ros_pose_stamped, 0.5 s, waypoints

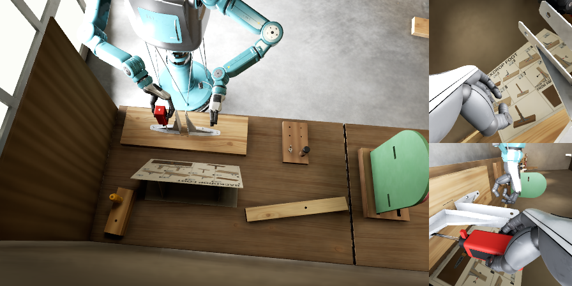R 596 164 214, 69 13 -71, -15 99 3, 36, tips 15 20 124, 20 70 125, 4 71 125. L 561 371 148, 71 7 -70, -68 -18 -71, 5, tips 18 -33 106, 18 -62 107, 6 -44 74. Base. Camera 1030 502 1294, -32 -8 -94, -26 97 1
right_pose: {position: {x: 0.5963, y: 0.1637, z: 0.2143}, orientation: {x: -0.065, y: 0.922, z: 0.044, w: 0.379}}
right_gripper: {position: 0.0359}
right_thumb: {thumb_x: 0.0147, thumb_y: 0.0196, thumb_z: 0.1243}
right_index: {index_x: 0.0199, index_y: 0.0700, index_z: 0.1252}
right_middle: {middle_x: 0.0041, middle_y: 0.0710, middle_z: 0.1253}
left_pose: {position: {x: 0.5607, y: 0.3709, z: 0.1477}, orientation: {x: -0.717, y: 0.579, z: -0.278, w: 0.271}}
left_gripper: {position: 0.0049}
left_thumb: {thumb_x: 0.0178, thumb_y: -0.0327, thumb_z: 0.1065}
left_index: {index_x: 0.0179, index_y: -0.0618, index_z: 0.1075}
left_middle: {middle_x: 0.0061, middle_y: -0.0435, middle_z: 0.0740}
base: {forward: 0.0000, left: 0.0000, turn_left: 0.000}

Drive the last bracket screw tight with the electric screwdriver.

right_pose: {position: {x: 0.5971, y: 0.1631, z: 0.2109}, orientation: {x: -0.063, y: 0.923, z: 0.045, w: 0.376}}
right_gripper: {position: 0.0208}
right_thumb: {thumb_x: 0.0205, thumb_y: 0.0527, thumb_z: 0.1142}
right_index: {index_x: 0.0205, index_y: 0.0483, index_z: 0.1182}
right_middle: {middle_x: 0.0042, middle_y: 0.0599, middle_z: 0.1218}
left_pose: {position: {x: 0.5609, y: 0.3709, z: 0.1471}, orientation: {x: -0.717, y: 0.579, z: -0.278, w: 0.271}}
left_gripper: {position: 0.0053}
left_index: {index_x: 0.0172, index_y: -0.0616, index_z: 0.1074}
left_middle: {middle_x: 0.0057, middle_y: -0.0438, middle_z: 0.0737}
base: {forward: 0.0000, left: 0.0002, turn_left: 0.000}
